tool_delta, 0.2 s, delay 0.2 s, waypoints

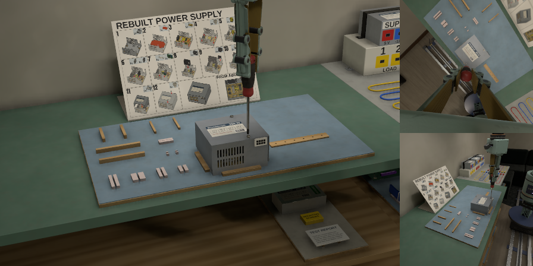R 93 526 1357, -1 100 -1, 50 1 87, 30. Base. Camera 816, -2 46 89, 100 3 0

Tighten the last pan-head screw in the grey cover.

R500499499499499461491 B500500500
